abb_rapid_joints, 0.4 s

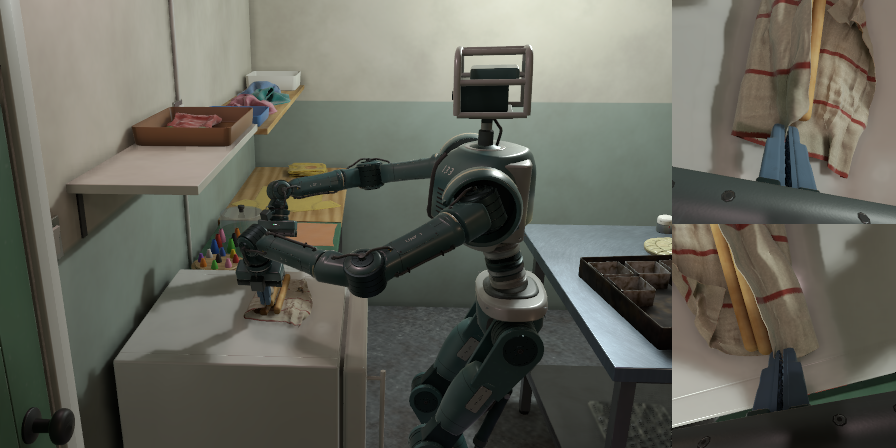R joints 76 20 -79 55 -87 77 121, 598 -93 54, 0 34 -94, 100 1 0, 2. L joints 66 33 -62 68 87 -84 -62, 570 173 56, -1 -40 -91, -100 1 1, 2. Torso joints 407. Base. Camera 203 1672 773, 12 -94 -32, -99 -12 0
T_ROB_R: MoveAbsJ [76.5,20.1,-79.2,55.2,-86.7,76.8,121.5], vmax, fine, tool0;
T_ROB_R: g_MoveTo 1.8;
T_ROB_L: MoveAbsJ [65.9,33.2,-62.1,67.7,87.3,-83.6,-62.0], vmax, fine, tool0;
T_ROB_L: g_MoveTo 2.2;
Set_torso [406.7];
Set_base [0.0,0.0,0.0];

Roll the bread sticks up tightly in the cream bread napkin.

T_ROB_R: MoveAbsJ [76.5,23.1,-79.2,61.6,-86.9,77.0,124.9], vmax, fine, tool0;
T_ROB_R: g_MoveTo 4.3;
T_ROB_L: MoveAbsJ [65.4,34.9,-61.7,69.8,87.6,-84.0,-61.6], vmax, fine, tool0;
T_ROB_L: g_MoveTo 4.7;
